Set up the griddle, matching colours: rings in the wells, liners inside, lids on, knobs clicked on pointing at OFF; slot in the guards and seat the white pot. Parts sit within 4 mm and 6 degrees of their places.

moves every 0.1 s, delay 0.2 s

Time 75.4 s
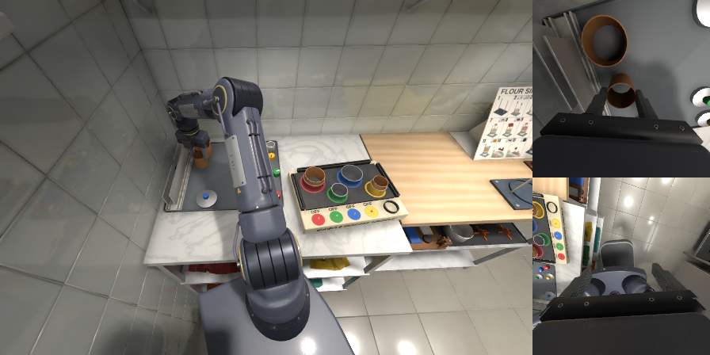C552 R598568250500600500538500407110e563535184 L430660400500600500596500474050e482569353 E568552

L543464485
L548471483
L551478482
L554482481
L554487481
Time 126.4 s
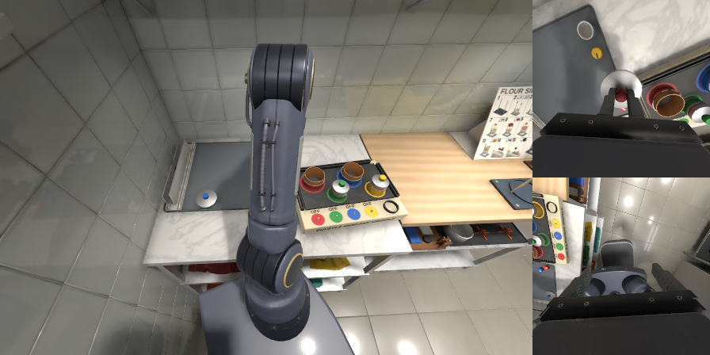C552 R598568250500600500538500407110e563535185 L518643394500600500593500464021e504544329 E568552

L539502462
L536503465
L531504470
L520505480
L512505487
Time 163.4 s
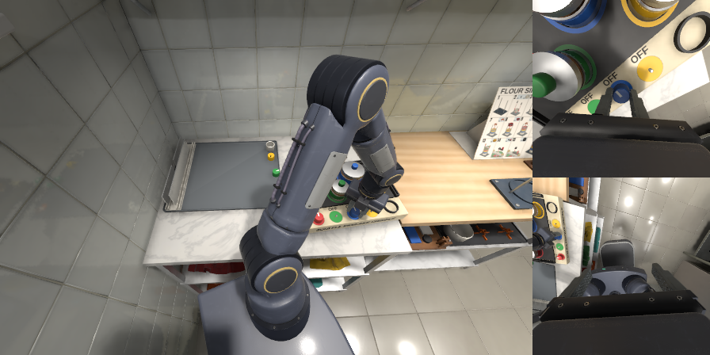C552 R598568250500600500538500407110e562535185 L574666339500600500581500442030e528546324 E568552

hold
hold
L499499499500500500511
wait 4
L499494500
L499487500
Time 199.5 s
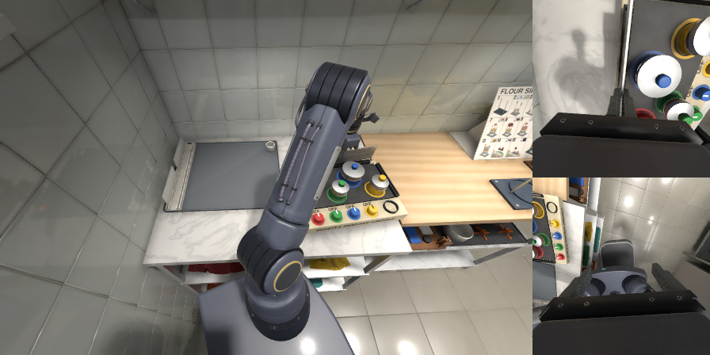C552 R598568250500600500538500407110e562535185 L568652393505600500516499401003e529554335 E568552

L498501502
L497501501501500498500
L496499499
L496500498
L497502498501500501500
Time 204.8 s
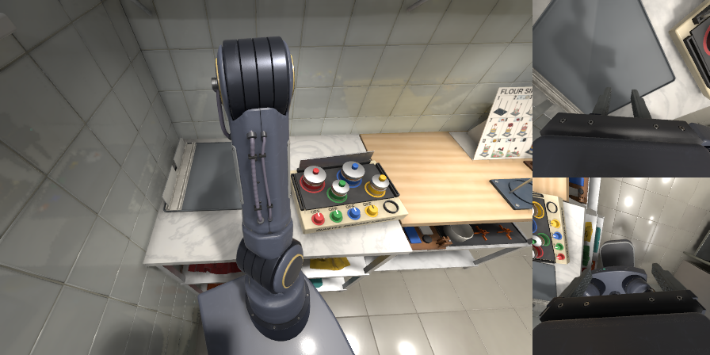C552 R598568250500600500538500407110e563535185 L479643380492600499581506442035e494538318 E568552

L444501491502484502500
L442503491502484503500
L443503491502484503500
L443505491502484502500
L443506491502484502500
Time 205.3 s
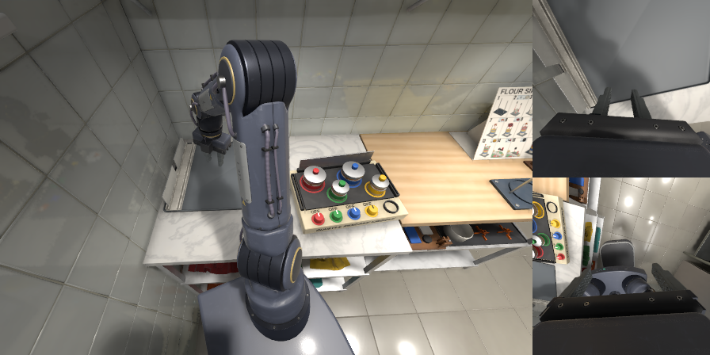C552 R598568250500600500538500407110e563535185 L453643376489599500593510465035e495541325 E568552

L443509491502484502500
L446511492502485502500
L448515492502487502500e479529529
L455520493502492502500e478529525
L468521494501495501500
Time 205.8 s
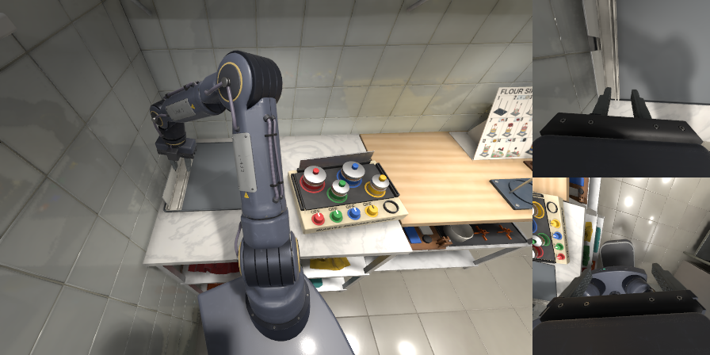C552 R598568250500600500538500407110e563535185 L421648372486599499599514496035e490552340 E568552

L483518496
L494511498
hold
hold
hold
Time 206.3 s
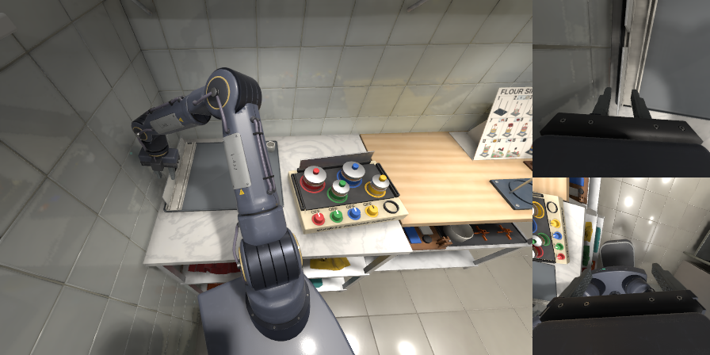C552 R598568250500600500538500407110e563535185 L407657370485599499599515505035e481563348 E568552

hold
hold
L501499500
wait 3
L500504499
L500510500
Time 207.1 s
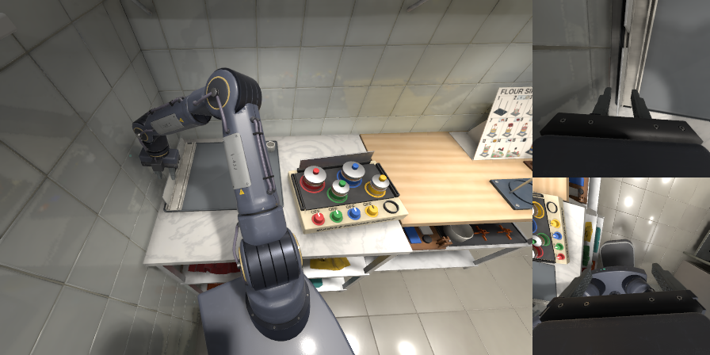C552 R598568250500600500538500407110e563535185 L407657370485599499599515505035e482563348 E568552

L500518500
L500522500
L500520499
L499514499
L500507499
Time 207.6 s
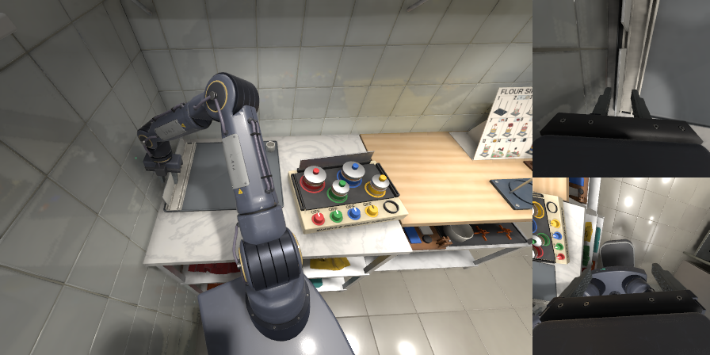C552 R598568250500600500538500407110e563535185 L407665370485599499599515505035e480566351 E568552

hold
hold
L500499499501500500464
hold
hold
hold
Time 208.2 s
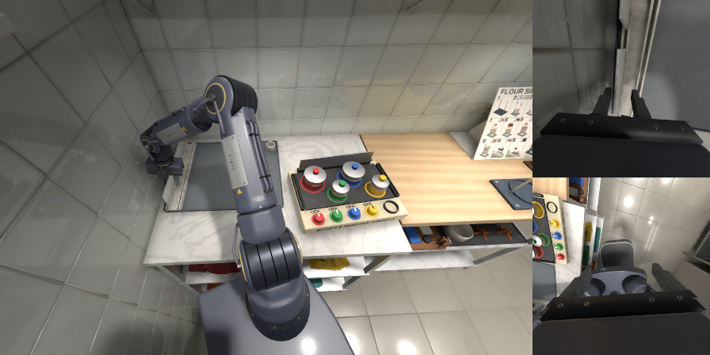C552 R598568250500600500538500407110e563535185 L407668370485599499599515505035e479568352 E568552

hold
hold
hold
hold
hold
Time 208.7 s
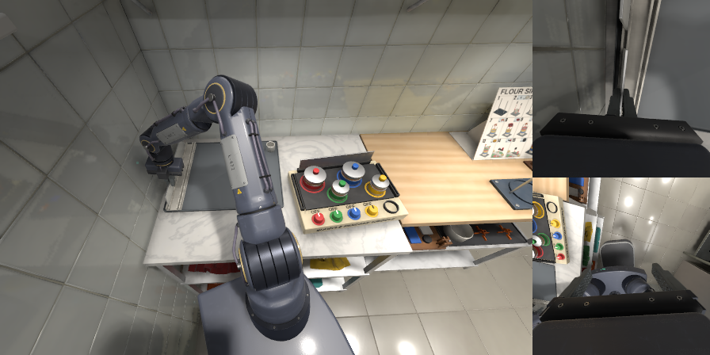C552 R598568250500600500538500407110e563535185 L407668370485599500599515505004e479568351 E568552

hold
L500492499
L501484499
L508473498
L518465497
L533466497
L545474496501499499500
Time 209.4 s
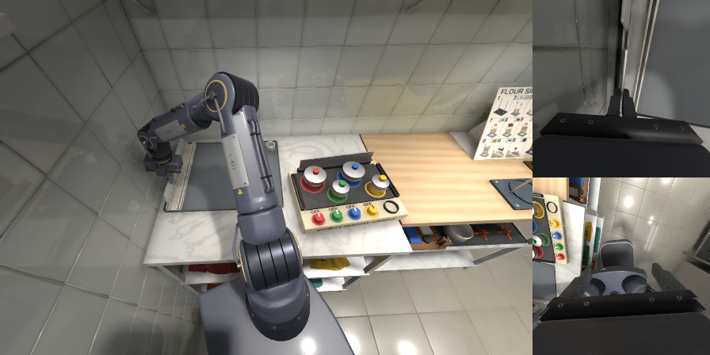C552 R598568250500600500538500407110e563535185 L408663370485599500599515505003e481564349 E568552

L553483495502498498500
L556487495502498497500
L556491495501499497500
L556493495501499497500e510475462
L556495495502498498500
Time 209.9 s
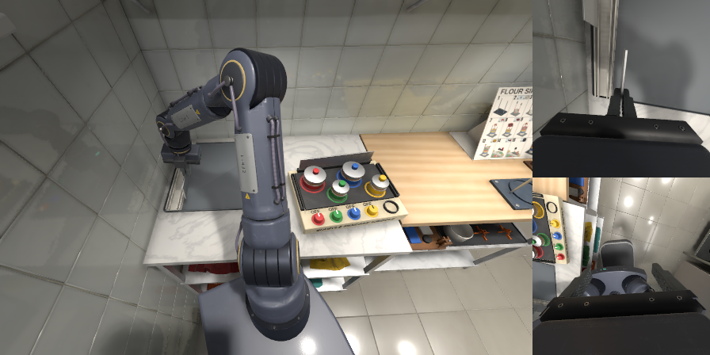C552 R598568250500600500538500407110e563535185 L428651369486599502599514507003e493547334 E568552

L558496495502498498500
L557498495502498497500
L556498495
L557499495501499497500
L557499495502498497500
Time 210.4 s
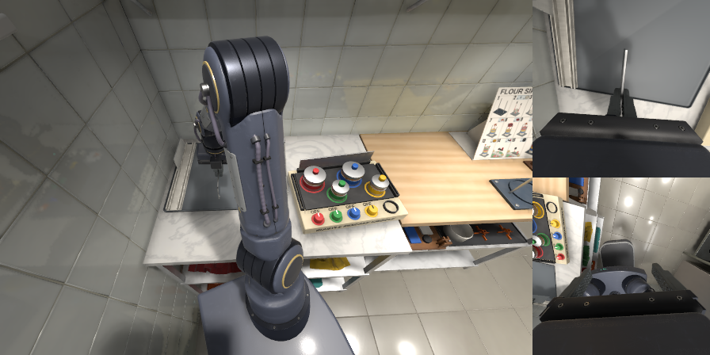C552 R598568250500600500538500407110e563535185 L460649367490599504599509510003e490536313 E568552

L556499495502498497500
L557498495502498498500
L556499495501498498500
L557500494501498497500
L556500495502498497500
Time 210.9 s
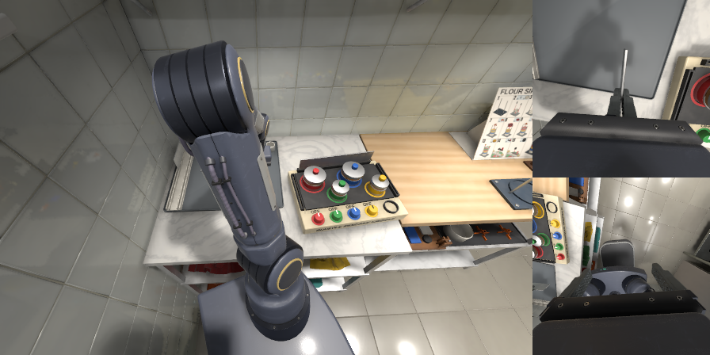C552 R598568250500600500538500407110e563535185 L489648365494600507599505513003e482536305 E568552

L556500495502498497500
L551500495
L545500495501499498500
L532501496
L520501497
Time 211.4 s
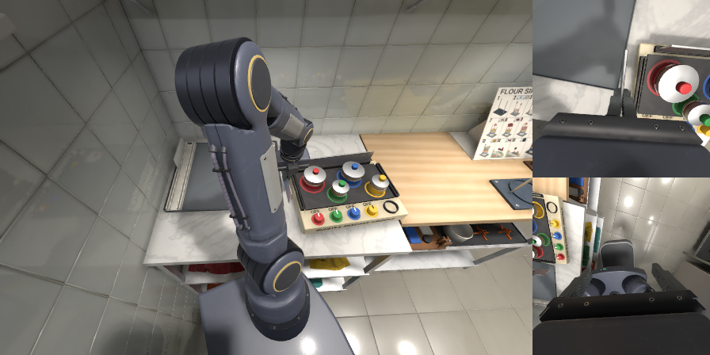C552 R598568250500600500538500407110e563535185 L518649363497600509599501516003e487536311 E568552

L509500499
hold
hold
hold
hold
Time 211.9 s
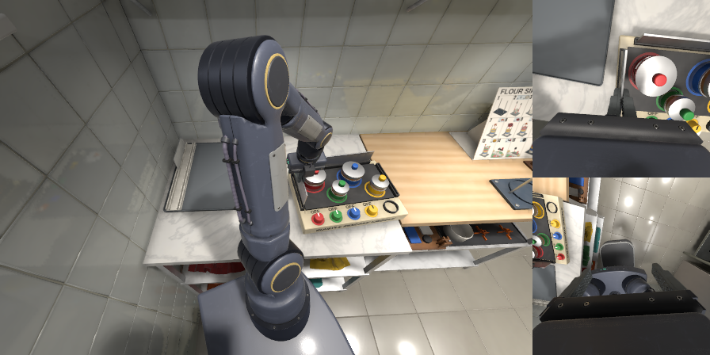C552 R598568250500600500538500407110e563535185 L528650362498599510599500516003e492536314 E568552

hold
L498499499
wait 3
L499500500
L499502500
L499504500
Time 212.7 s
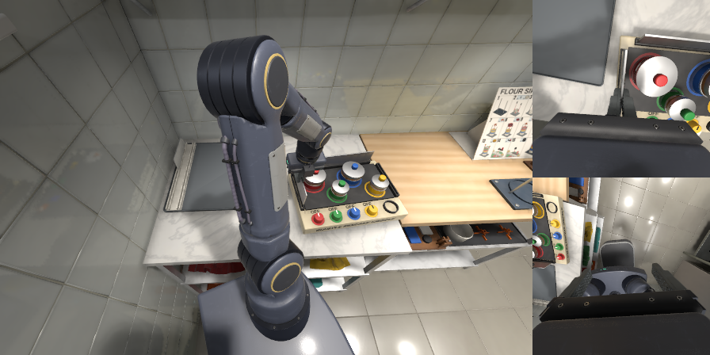C552 R598568250500600500538500407110e563535185 L527650362498599510599500516003e491536314 E568552

L499505499
L499505499
L499504499
L498503499
L497502498
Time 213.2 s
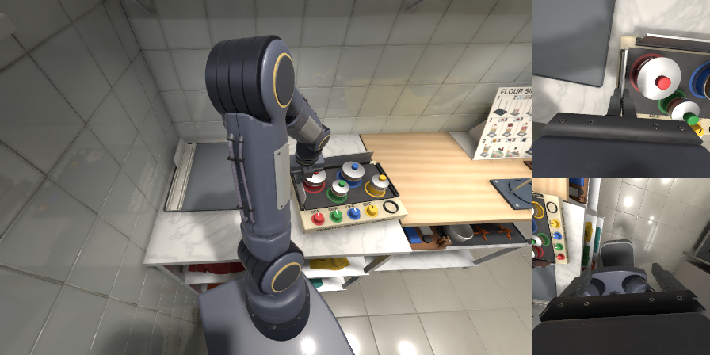C552 R598568250500600500538500407110e563535185 L527652362498600510599500516003e494537315 E568552

L496502498
L496502497
L498501496
L499501495
L500502496498500501500
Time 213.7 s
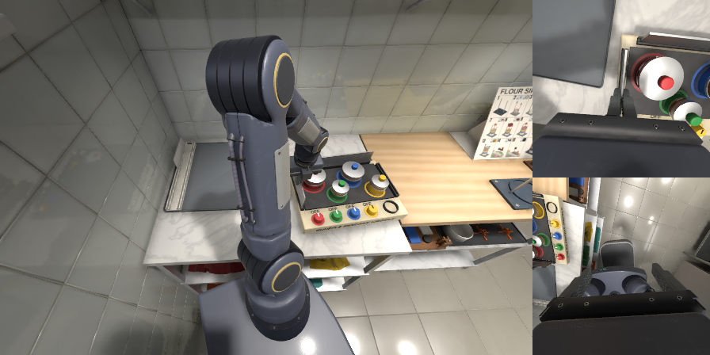C552 R598568250500600500538500407110e563535185 L526653362499599510599499517003e493537315 E568552

L500503497497500500500
L500504499497500500500
L500505500496500500500
L499505501496500500500
L499504501496500499500
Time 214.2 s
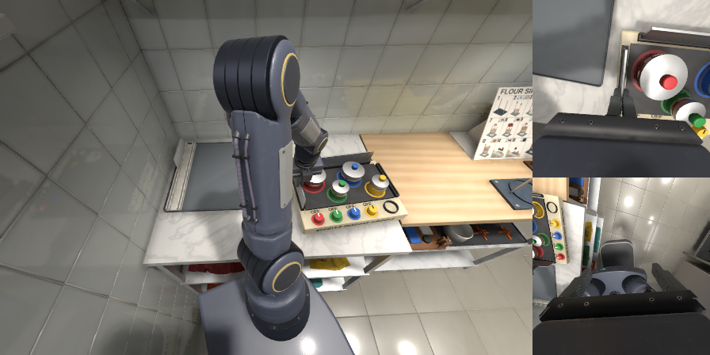C552 R598568250500600500538500407110e563535185 L527655361499600507599500516003e496537316 E568552

L499503502
L499503502498500500500
L499503501498500500500
hold
hold
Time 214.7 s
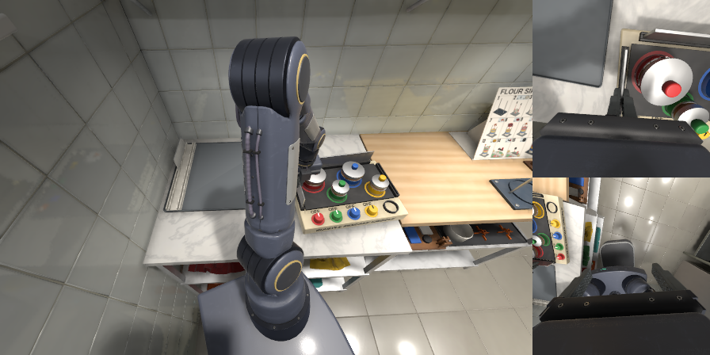C552 R598568250500600500538500407110e563535185 L527658362500600501599500516003e500538320 E568552

hold
L499499499
hold
hold
hold
L499499499500500500511
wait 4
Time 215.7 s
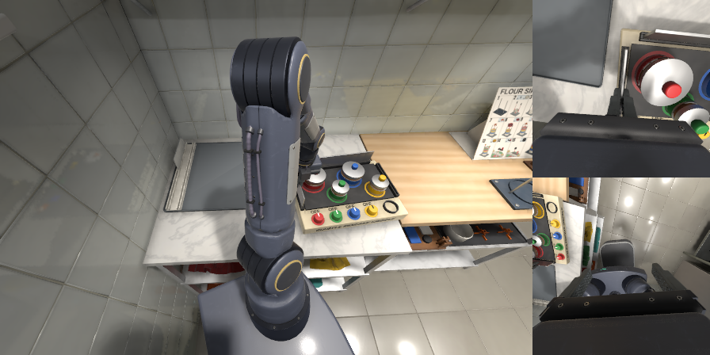C552 R598568250500600500538500407110e563535185 L527658362500600500599500516003e500539320 E568552

hold
L500498499
L499492499
L499482499500500500521
L499468499
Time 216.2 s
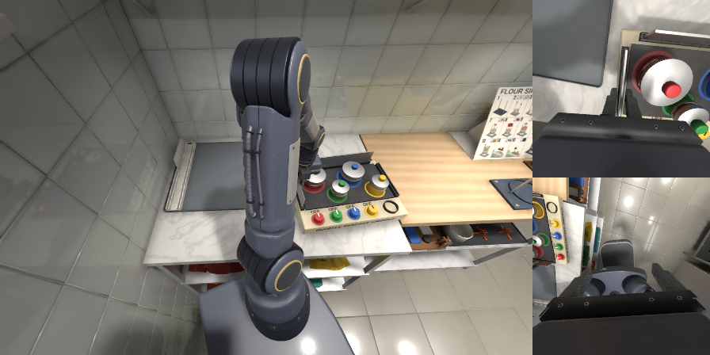C552 R598568250500600500538500407110e563535185 L527658362500600500599500516014e500539320 E568552

L494462502
L477468509
L459479516
L450488520500501501500
L447493522500501502500
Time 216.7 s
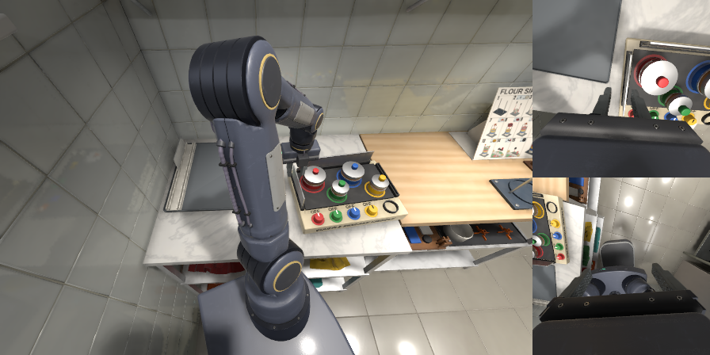C552 R598568250500600500538500407110e563535185 L523644364500600501599500516035e489536312 E568552

L447496522500502503500
L447497521
L448497521500501502500
L448498521500501503500
L447498522500502503500
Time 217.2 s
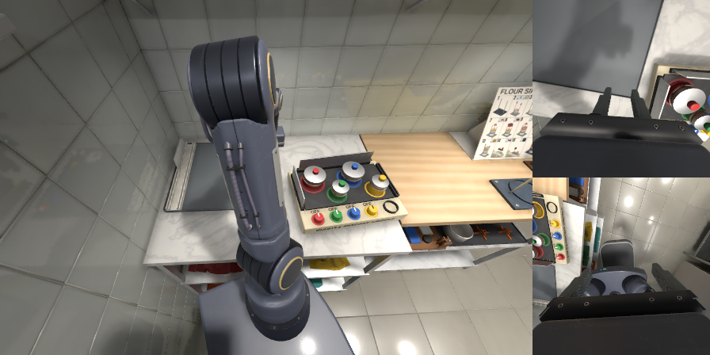C552 R598568250500600500538500407110e563535185 L494640376497600500599503514035e489536311 E568552

L449499521500502502500
L447499522500502502500
L448500522500502503500
L448500522
L447500521501501502500
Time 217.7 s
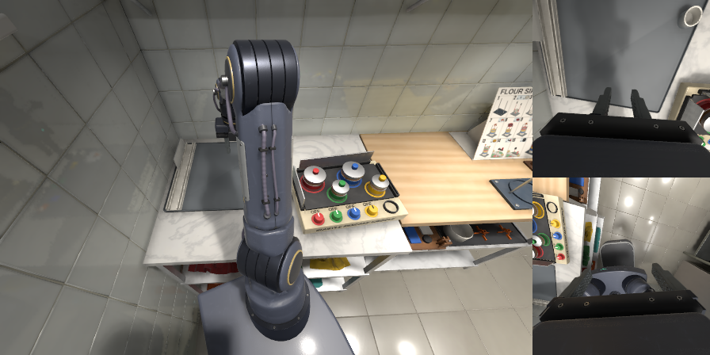C552 R598568250500600500538500407110e563535185 L470640386494600499599506512035e496540323 E568552

L447501521501502502500
L448502521500502503500
L448504521500502503500
L449505521
L448507521500501502500
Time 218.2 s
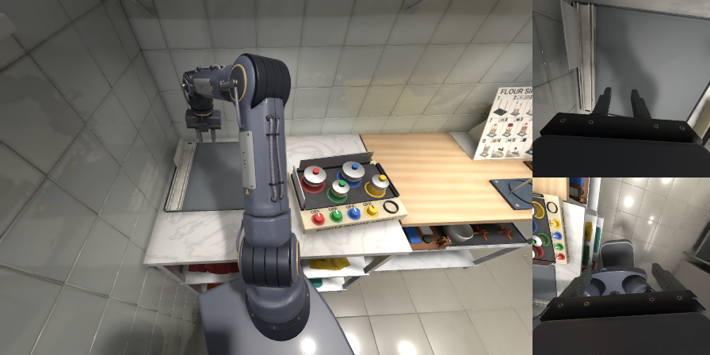C552 R598568250500600500538500407110e563535185 L441641399489599499599511508035e495553342 E568552

L449510520500501503500
L451514520500502503500
L454518519
L461525516
L473527511501501501500
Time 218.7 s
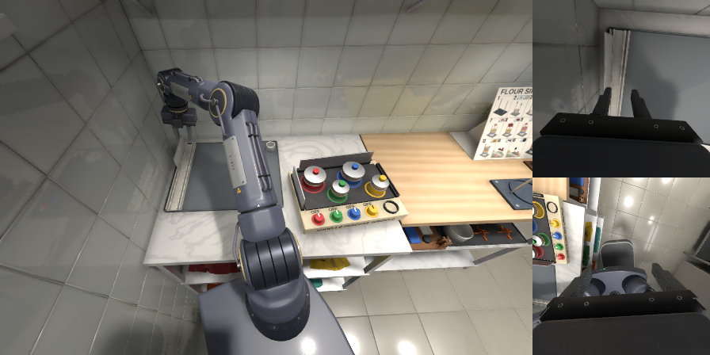C552 R598568250500600500538500407110e563535185 L414646410485599499599515505035e480573355 E568552

L486522506
L495513502
L499506501
L500502499
hold
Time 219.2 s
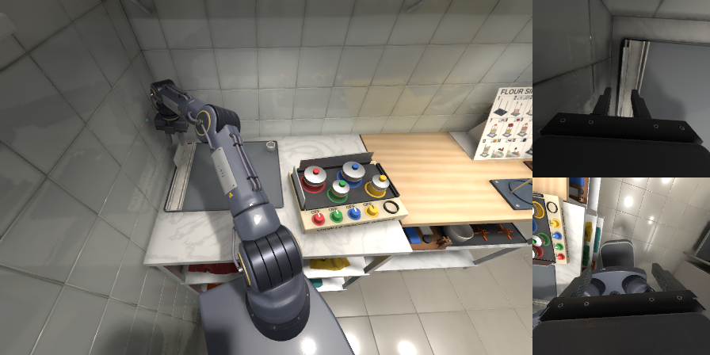C552 R598568249500600500538500407110e563535184 L405657414485599499599515505035e467589358 E568552

hold
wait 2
L501498499
L502498499
hold
hold
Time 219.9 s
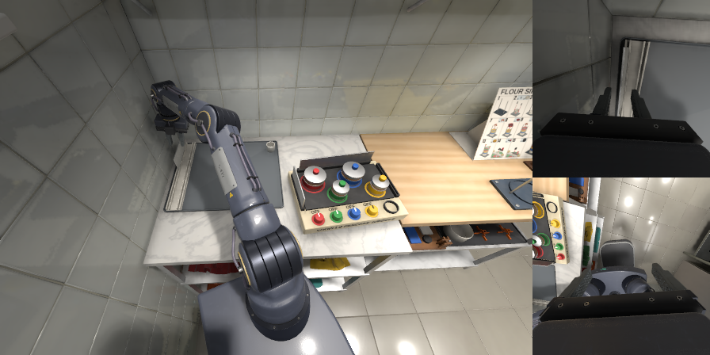C552 R598568249500600500538500407110e563535184 L405657414485599499599515505035e468589358 E568552

hold
L500505500
L500511500
L500519500
L500521500
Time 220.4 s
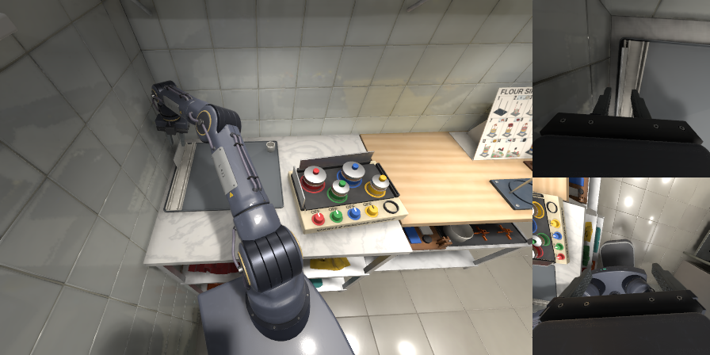C552 R598568250500600500538500407110e563535185 L405659414485599499599515505035e468589359 E568552

L500520499
L500514499
L500507499
hold
hold
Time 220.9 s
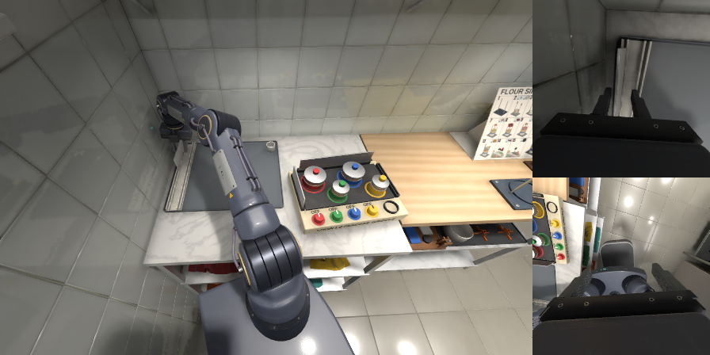C552 R598568249500600500538500407110e563535184 L405667414485599499599516505035e467594360 E568552

L500498499500500500465
hold
hold
hold
hold
hold
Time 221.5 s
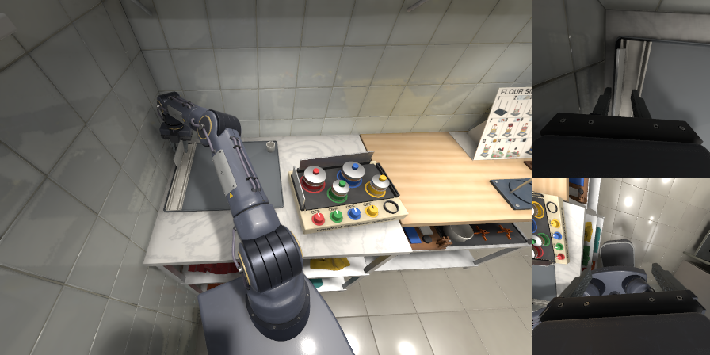C552 R598568249500600500538500407110e563535184 L405668415485599499599516505034e467594360 E568552

hold
hold
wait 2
L500492499
L501482499
L504467498
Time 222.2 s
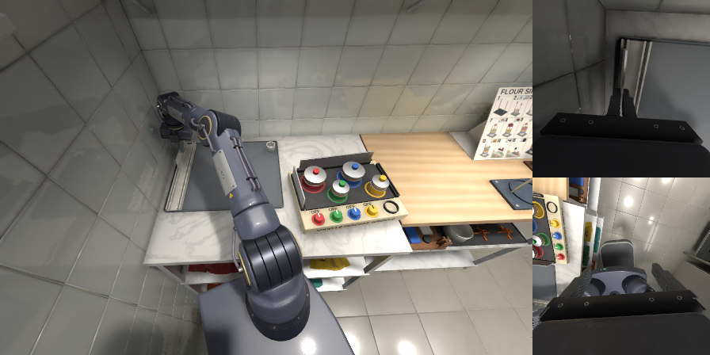C552 R598568249500600500538500407110e563535184 L405668415484599499599516505003e467594360 E568552

L510457497
L521453494
L533455492
L544461491e539458491
L549469490500499499500e539461488
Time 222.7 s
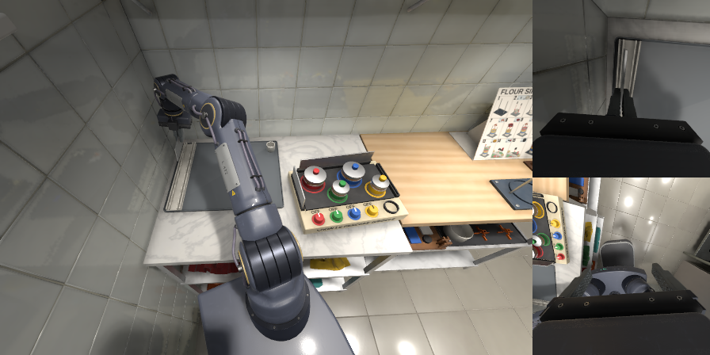C552 R598568249500600500538500407110e563535184 L411650413485599499599516505003e472583358 E568552

L552475489501499498500e538462483
L554480488e533464479
L556484488501499499500
L557486488501499499500
L556488488500499498500
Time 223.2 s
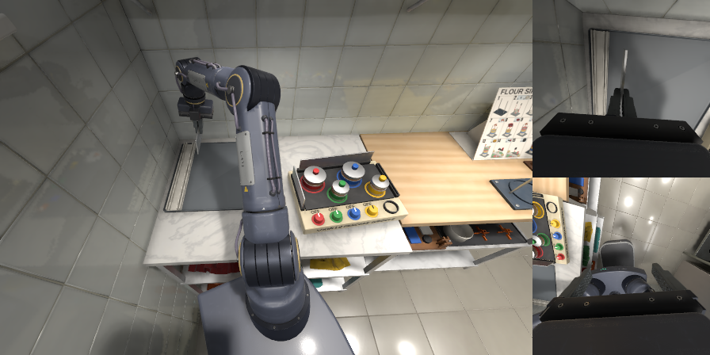C552 R598568250500600500538500407110e563535184 L437636409486599501599514506003e491562350 E568552

L557490488500499498500
L558492488
L558493488501499499500
L557494488501499498500
L557495488501499498500
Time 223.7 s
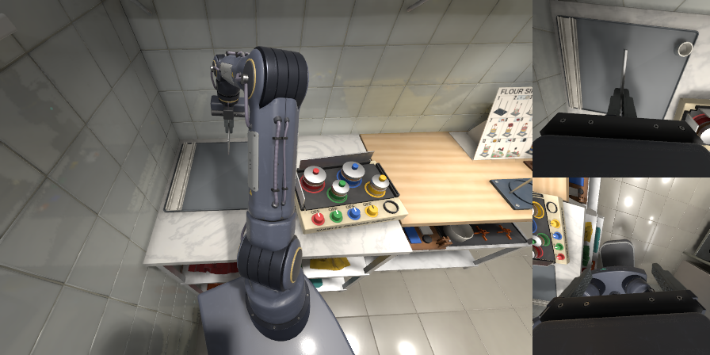C552 R598568250500600500538500407110e563535185 L464632404488599501599512508003e502548335 E568552

L556496488
L558496488501499498500
L557497487
L557498487501499498500
L557498488
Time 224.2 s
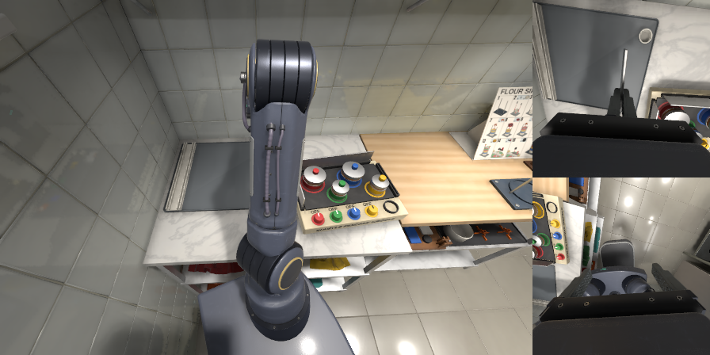C552 R598568250500600500538500407110e563535185 L496630398490599503599510510003e503541324 E568552

L558498488501499499500
L558499488501499499500
L558499488501499498500
L558499488
L556499488501499498500
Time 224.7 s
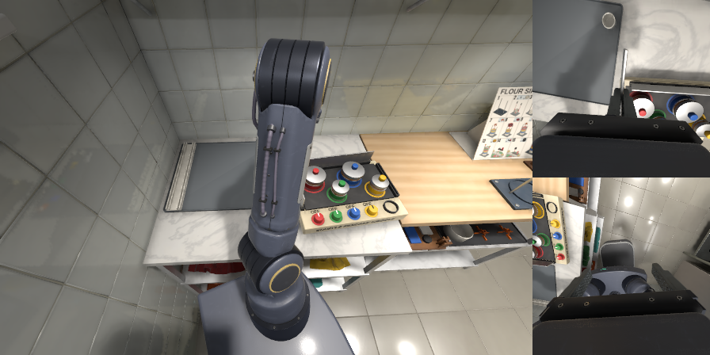C552 R598568250500600500538500407110e563535185 L526630392492600505599508512003e507540321 E568552

L558499487e528505498
L557498488501499498500e531506498
L558499488
L557499488501499498500
L558499487
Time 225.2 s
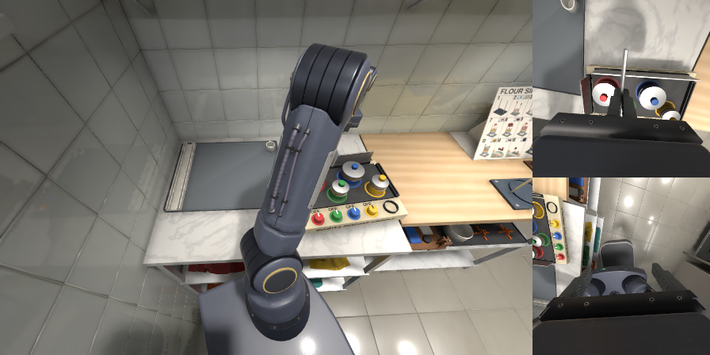C552 R598568250500600500538500407110e562535185 L556629387494600506599505513003e520542321 E568552

L558499487501499498500
L557499488
L557499488501499499500
L557499488502499498500
L555501489
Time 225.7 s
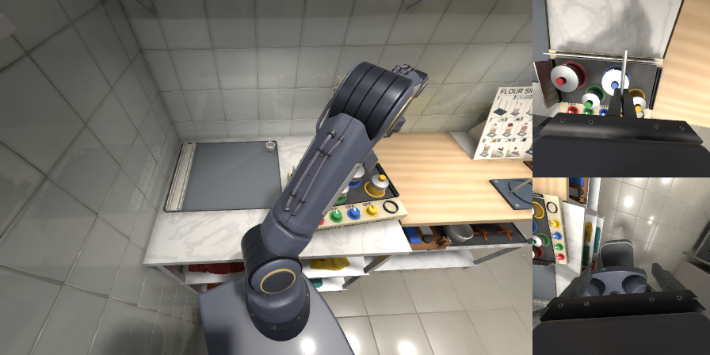C552 R598568250500600500538500407110e562535185 L586630381496600507599503515003e536548321 E568552

L552512489
L544526491501500499500
L529537494
L516541496
L505532499500499499500
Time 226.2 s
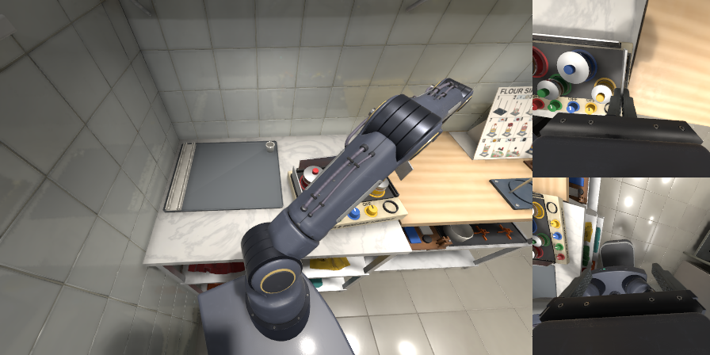C552 R598569250500600500538500407110e562535184 L612637376498600509599501516003e554561321 E568552

L501520499
L499509499
hold
hold
hold
